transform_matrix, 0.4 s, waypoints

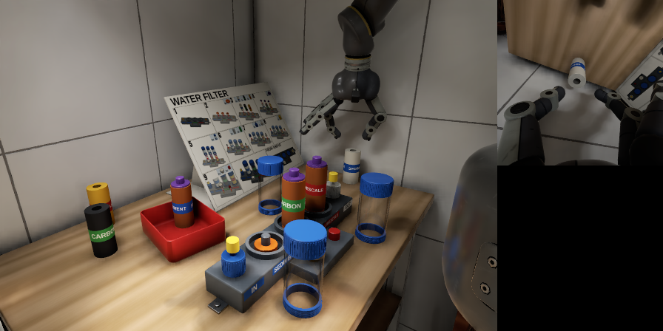R 746 -209 870, 19 -15 -97, 61 79 0, 54, tips 0 -40 175, 30 124 157, 0 37 178, -30 125 157. Camera 41 310 1081, 90 -28 -34, -31 -95 -3
matrix: -0.767 0.612 0.193 0.746 0.593 0.791 -0.149 -0.209 -0.244 0.000 -0.970 0.870; gripper: 0.054; thumb: 0.000 -0.040 0.175; index: 0.030 0.124 0.157; middle: 0.000 0.037 0.178; ring: -0.030 0.125 0.157

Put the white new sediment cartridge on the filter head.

matrix: -0.763 0.612 0.208 0.748 0.590 0.791 -0.162 -0.218 -0.263 -0.001 -0.965 0.856; middle: 0.000 0.038 0.177
